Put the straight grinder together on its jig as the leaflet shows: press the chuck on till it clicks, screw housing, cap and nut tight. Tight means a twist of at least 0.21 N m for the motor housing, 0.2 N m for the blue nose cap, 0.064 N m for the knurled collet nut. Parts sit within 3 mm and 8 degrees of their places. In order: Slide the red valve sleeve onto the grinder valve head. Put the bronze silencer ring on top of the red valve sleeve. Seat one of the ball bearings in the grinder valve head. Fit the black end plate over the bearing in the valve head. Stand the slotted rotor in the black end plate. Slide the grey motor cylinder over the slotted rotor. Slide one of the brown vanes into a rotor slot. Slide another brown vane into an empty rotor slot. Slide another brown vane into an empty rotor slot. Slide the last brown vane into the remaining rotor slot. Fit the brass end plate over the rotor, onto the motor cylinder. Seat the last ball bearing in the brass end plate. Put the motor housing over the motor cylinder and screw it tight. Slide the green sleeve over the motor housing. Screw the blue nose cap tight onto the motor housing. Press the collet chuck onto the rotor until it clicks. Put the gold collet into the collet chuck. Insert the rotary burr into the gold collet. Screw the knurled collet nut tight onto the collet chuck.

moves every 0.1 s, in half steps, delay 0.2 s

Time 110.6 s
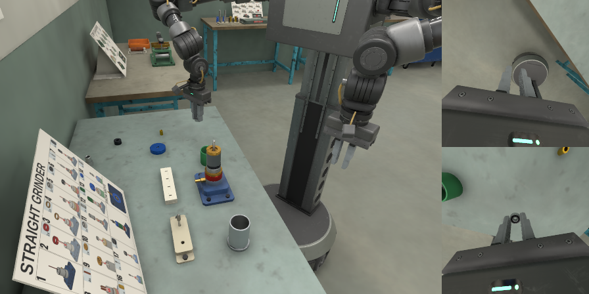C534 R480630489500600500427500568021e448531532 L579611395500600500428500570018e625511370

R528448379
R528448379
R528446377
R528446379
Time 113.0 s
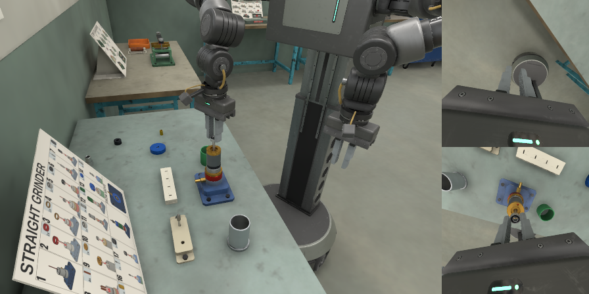C534 R496607418500600500427500568021e488515474 L579611395500600500428500570018e626511370

R500508500
R500510502
R500512502
R500512500
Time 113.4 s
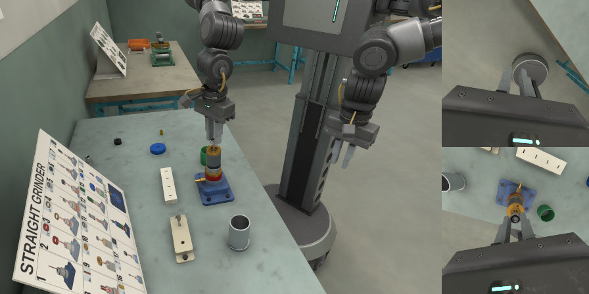C534 R496609418500600500427500568021e488517474 L579611395500600500428500570018e626511370

R500512500
R502512500
R500512500
R500512500
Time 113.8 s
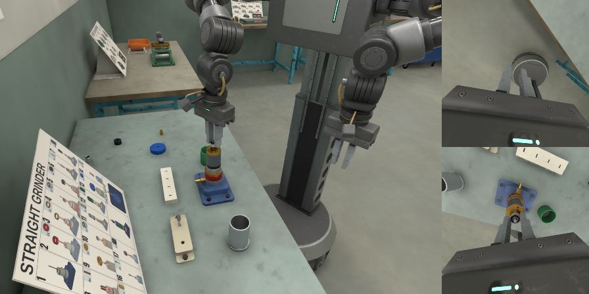C534 R496612418500600500427500568021e488519474 L579611395500600500428500570018e626511370

R500512500
R500510500
R500510500
R500508502
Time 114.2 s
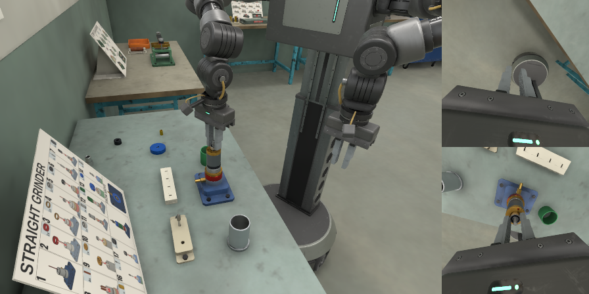C534 R496614418500600500427500568021e489520474 L579611395500600500428500570018e625511370

hold
hold
R500500500
hold
hold
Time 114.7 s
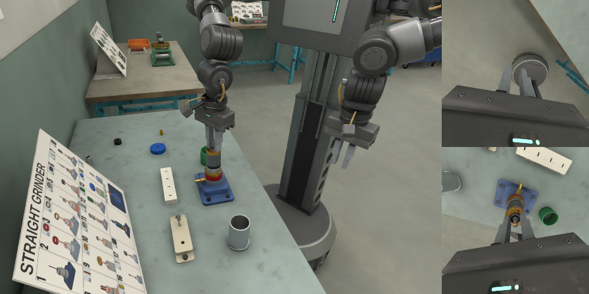C534 R496615418500600500427500568021e489521474 L579611395500600500428500570018e625511370

R500500500500500500510
hold
hold
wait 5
R500484502
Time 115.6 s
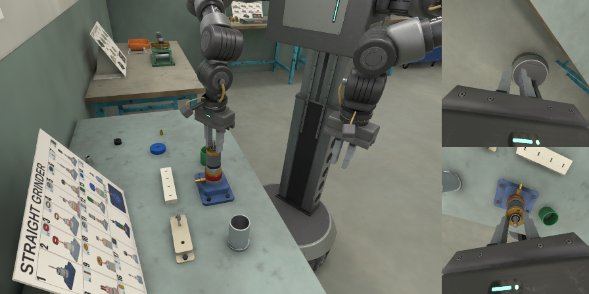C534 R496615418500600500427500568031e489521474 L579611395500600500428500570018e626511370

R500458502
R498430504
R497412510
R489414537e461420533
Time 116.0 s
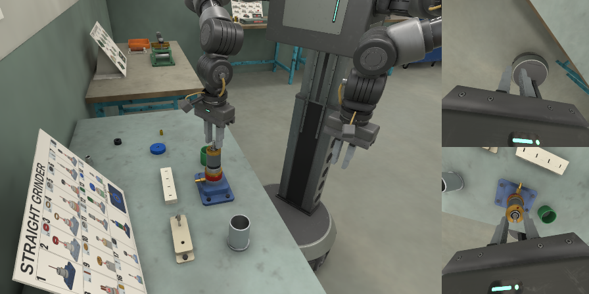C534 R496608418500600500427500568031e487516475 L579611394500600500428500570018e626511370

R478440572e434430557
R466474605
R461506619
R458524626
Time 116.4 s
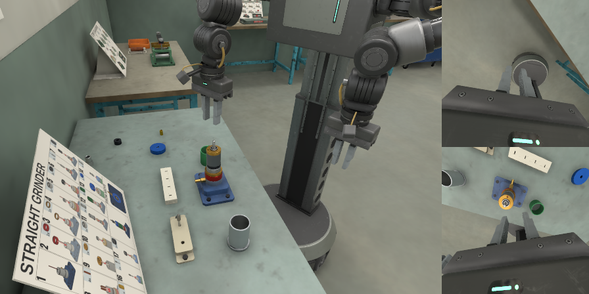C534 R492595430499600500427500568031e475503485 L579611394500600500428500570018e626511370

R460532626
R462532623
R464532625
R462530625
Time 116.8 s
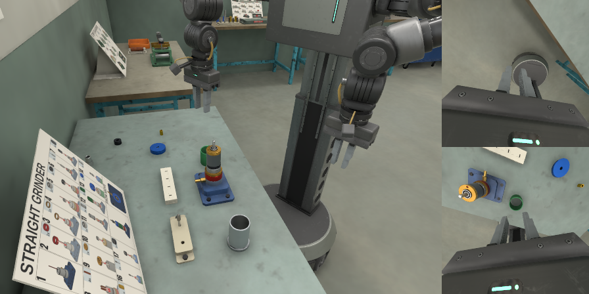C534 R484600455500600499427500568031e459506505 L579611395500600500428500570018e626511370

R460530626e450512608
R462530623e460512606
R463530619e463524615
R470524603
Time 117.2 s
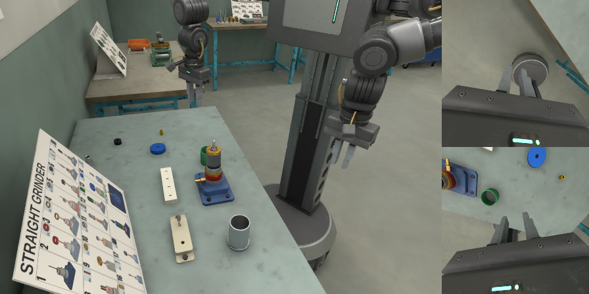C534 R476607480500600500427500568031e448509526 L579611395500600500428500570018e626511370

R476520578
R486510545
R494506521
hold
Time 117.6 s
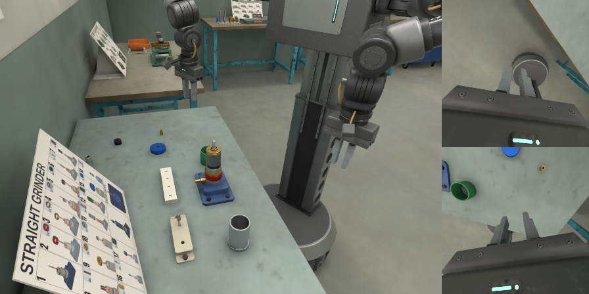C534 R471611497500600500427500568031e444513543 L579611395500600500428500570018e626511370

hold
hold
hold
B508500500
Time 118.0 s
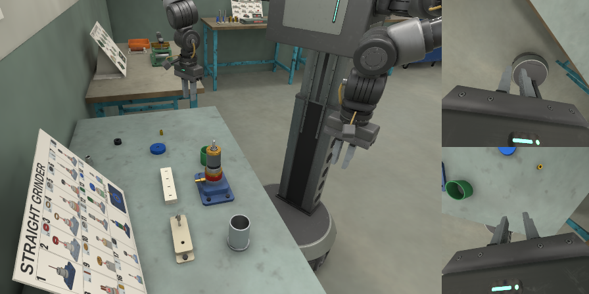C534 R471611497500600500427500568031e444513544 L579611394500600500428500570018e626511370

B521500500
B536500500
B547500500
B555500500
